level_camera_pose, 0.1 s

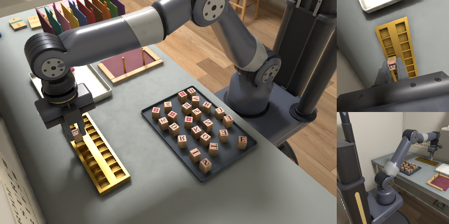R -220 537 425, 0 100 0, 82 1 57, 19. Base. Camera 1390, 0 74 68, 100 0 0
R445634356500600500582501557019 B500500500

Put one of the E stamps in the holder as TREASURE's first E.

R445637356500600500582501557015
